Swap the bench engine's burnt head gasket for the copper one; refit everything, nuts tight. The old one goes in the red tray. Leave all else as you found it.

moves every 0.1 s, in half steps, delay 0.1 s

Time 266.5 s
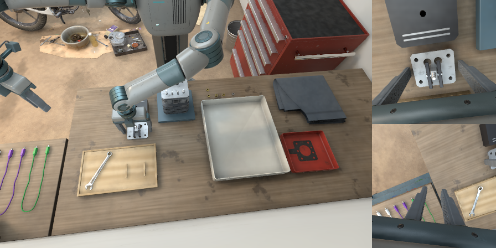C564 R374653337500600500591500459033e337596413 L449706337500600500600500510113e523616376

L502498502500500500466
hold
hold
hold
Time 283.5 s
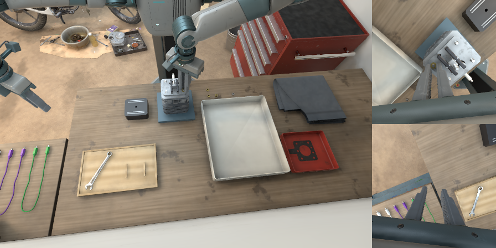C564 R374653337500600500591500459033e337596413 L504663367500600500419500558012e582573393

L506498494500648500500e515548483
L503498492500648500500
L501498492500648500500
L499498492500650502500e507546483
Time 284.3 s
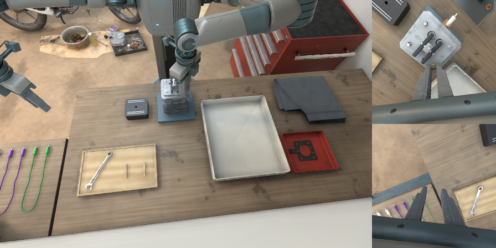C564 R374653337500600500591500459033e337596413 L504663364500600500555500583012e585587388

L502498504500476500506
L507498508500416500500
L507500510500376500500e499468512
L505500512498358500500e497460514
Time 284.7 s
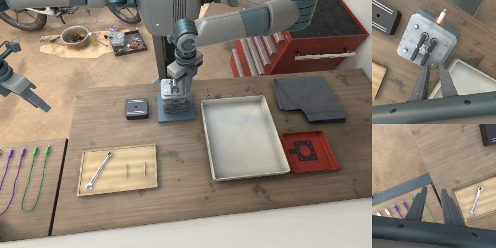C564 R374653337500600500591500459033e337596413 L504663364500600500572500569022e585588387

L503498512498352500500e493456515
L501498512500350500500e491458515
L501498512500350502500e487458515
L499498512500350502500e485456515
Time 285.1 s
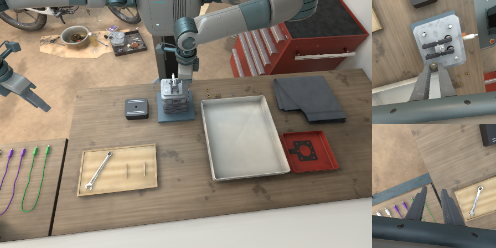C564 R374653337500600500591500459033e337596413 L504663365500600500493500600018e585581390

L497498510500350500500e481454515
L497498510500358500500
L496498506500398500500
L498498504500450500482
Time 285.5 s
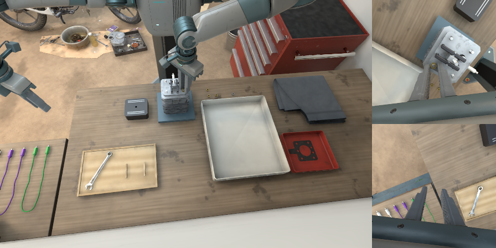C564 R374653337500600500591500459033e337596413 L504663366500600500428500570018e582573393

L504498500498524500500
L508498499500584500500
L508498495500624500500e519544483
L508498495500642500500e515548481
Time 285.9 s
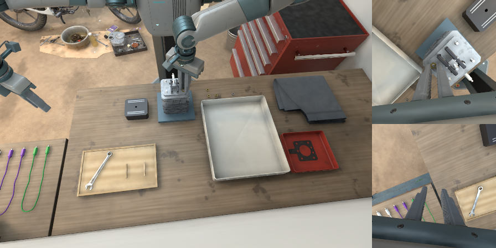C564 R374653337500600500591500459033e337596413 L504663367500600500419500558012e582573393

L506498494500648500500e515550481
L505498492500650500500
L503498492500650500500e509546483
L501498492500650500500e505544484
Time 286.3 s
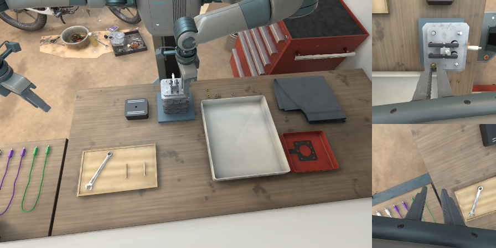C564 R374653337500600500591500459033e337596413 L504663365500600500485500599012e585581390

L499498492500650500500e501542484
L498498494500642500500e499540484
L498498496500602500500
L500498500500558500500
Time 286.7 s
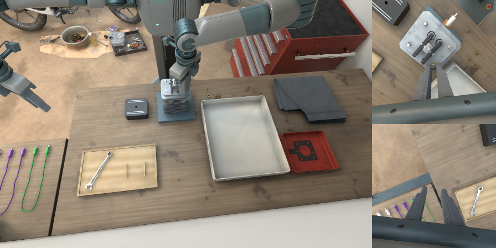C564 R373653337500600500591500459033e337596413 L504663364500600500563500577012e586587387

hold
L502498502
hold
hold
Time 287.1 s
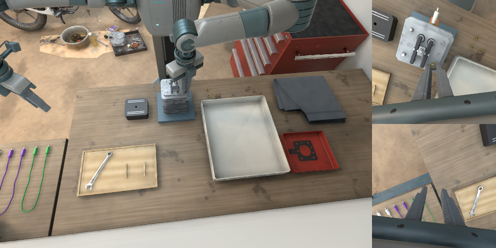C564 R374653337500600500591500459033e337596413 L504663364500600500581500559012e585589387

L504498504498454500510
L507498508498406500506
L507498510500370500500e499466512
L505498512500356502500e497460514
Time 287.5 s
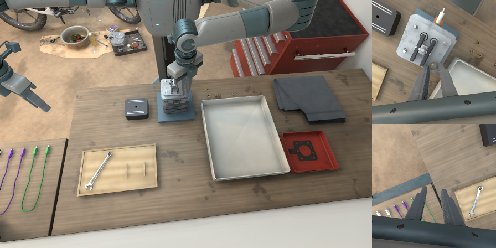C564 R374653337500600500591500459033e337596413 L504663364500600500568500574018e586588387

L503498512500352502500e493458515
L501498512500350500500e489458513
L501498512500350500500e485458513
L499498512500350500500e483456513
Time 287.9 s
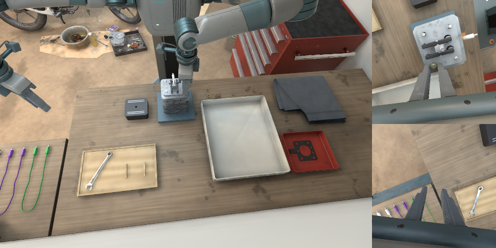C564 R374653337500600500591500459033e337596413 L505663365500600500493500600018e585581390

L497498510500350500500e481456515
L495498510500358500500e477456514
L496498506498396500500
L498498504498450500482
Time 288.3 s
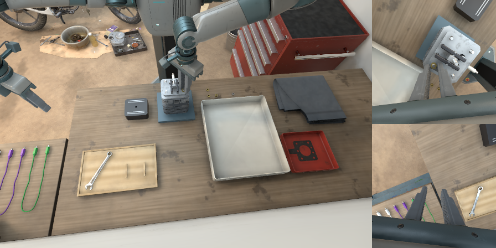C564 R374653337500600500591500459033e337596413 L504663366500600500428500570018e582573392

L504498500498524500500
L508500499500586500500
L508500495500626500500
L508500493500642500500e517552481
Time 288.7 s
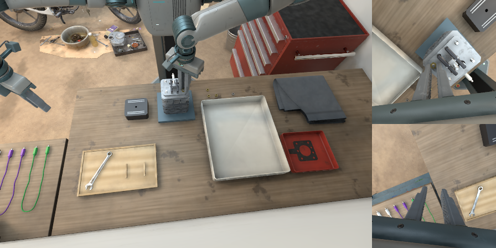C564 R374653337500600500591500459033e337596413 L504663367500600500419500558012e582573392

L506500494500648500500e515548483
L505500492500648500500
L501500492500650500500
L501500492500650500500e507546483
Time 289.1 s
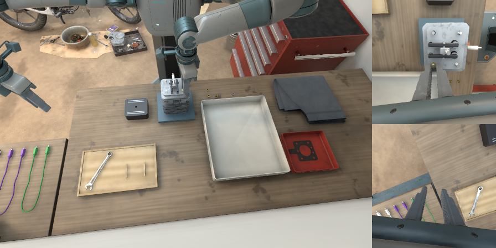C564 R374653337500600500591500459033e337596413 L505663365500600500486500599012e585581390

L497500492500650500500e501540484
L498500494500642500500
L498500496500602500500
L500500500500550500510
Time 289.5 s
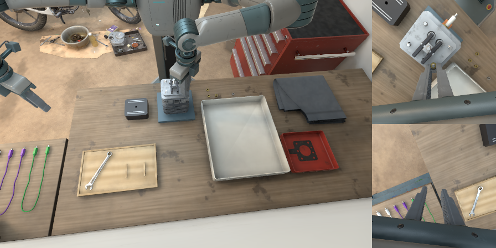C564 R374653337500600500591500459033e337596413 L504663364500600500555500583012e586587388

L502500504500476500506
L506500506500416500500
L507498510500376500500e497468510
L505496512498358500500e495458514
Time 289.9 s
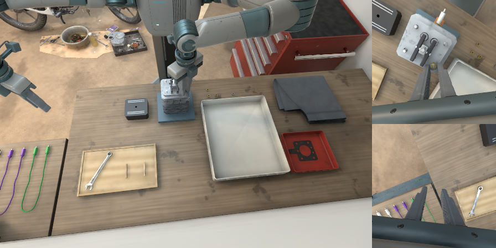C564 R374653337500600500591500459033e337596413 L504663364500600500573500569018e586588387

L503496514500352500500e491456515
L501498512500350500500e489460513
L501498512500350500500e487460513
L499498512500350500500e483458513
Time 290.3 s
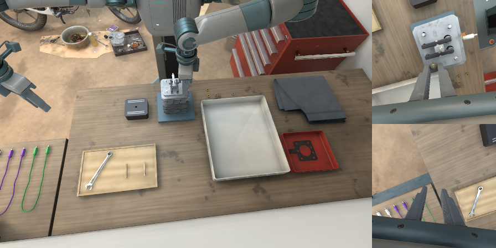C564 R374653337500600500591500459033e337596413 L504663365500600500504500600018e585581390

L497498510500350500500e479454514
L495498508500358500500e477456514
L496498506500396500500
L500498504498450500482
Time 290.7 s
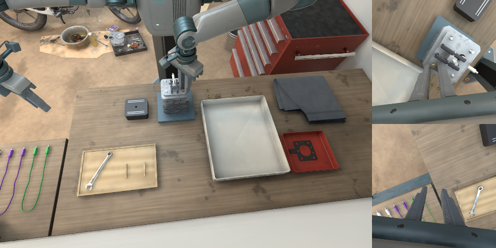C564 R374653337500600500591500459033e337596413 L504663367500600500422500562018e582574392

L504498502498524500500
L508498499500586500500
L508498497500626500500e519546483
L508500495500642500500e517550481
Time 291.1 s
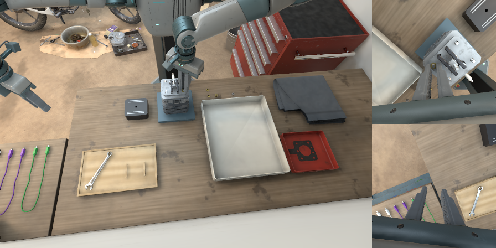C564 R373653337500600500591500459033e337596413 L504663367500600500414500552012e582573392

L506500494500648500500e515548483
L506500494500648500500
L503500492500650500500
L501500492500650500500e503546482
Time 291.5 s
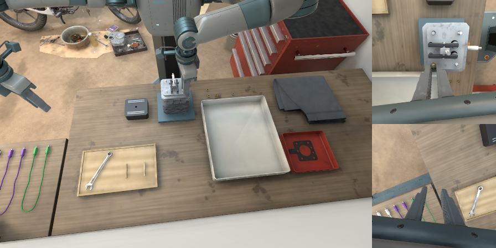C564 R374653337500600500591500459033e337596413 L504663365500600500486500599012e585581390

L499500492500650500500e503542484
L498498494500642500500
L498498496500602500500
L500498498500558500500
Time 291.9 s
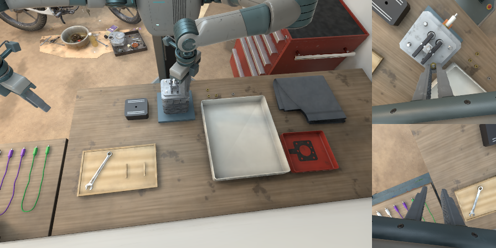C564 R374653337500600500591500459033e337596413 L504663364500600500563500577012e586588387

hold
hold
hold
hold
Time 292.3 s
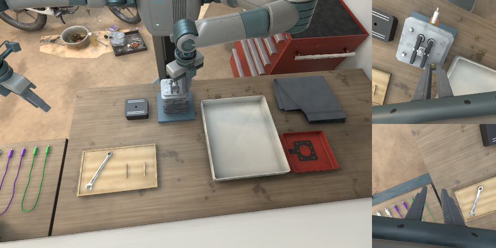C564 R374653337500600500591500459033e337596413 L504663364500600500581500559012e586590387

L504498504500452500510
L507498508500406500506
L507498510500368500500e497464512
L505498512500356500500e493460513
